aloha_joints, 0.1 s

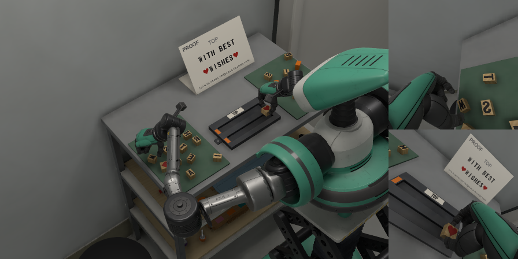R joints 46 32 -47 135 23 -108 59, 422 -73 909, -1 1 -100, 100 0 -1, 13, tips 15 28 124, 16 66 126, 7 45 62, -10 43 56, -22 42 50. L joints 74 77 -67 115 49 -76 70, 523 368 911, 0 1 -100, -87 -49 -1, 28, tips 15 -17 125, 15 -77 125, 6 -43 74, -10 -40 66, -21 -39 60. Torso joints 218. Base. Camera -522 901 2315, 55 -38 -75, -61 -79 -5
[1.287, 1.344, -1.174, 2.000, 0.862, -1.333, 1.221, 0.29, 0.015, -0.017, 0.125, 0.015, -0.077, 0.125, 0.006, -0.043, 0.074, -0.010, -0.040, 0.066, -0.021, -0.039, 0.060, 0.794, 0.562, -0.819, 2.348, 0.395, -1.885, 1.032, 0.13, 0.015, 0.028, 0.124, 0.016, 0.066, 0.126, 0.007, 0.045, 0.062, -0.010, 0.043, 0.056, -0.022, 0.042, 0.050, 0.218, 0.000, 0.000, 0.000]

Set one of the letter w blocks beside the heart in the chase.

[1.272, 1.340, -1.182, 1.996, 0.846, -1.319, 1.232, 0.21, 0.015, -0.023, 0.125, 0.015, -0.072, 0.125, 0.006, -0.043, 0.075, -0.010, -0.041, 0.066, -0.021, -0.039, 0.060, 0.776, 0.576, -0.824, 2.343, 0.384, -1.858, 1.031, 0.00, 0.017, 0.043, 0.120, 0.017, 0.052, 0.122, 0.007, 0.046, 0.062, -0.010, 0.043, 0.056, -0.022, 0.042, 0.050, 0.218, 0.000, 0.000, 0.000]
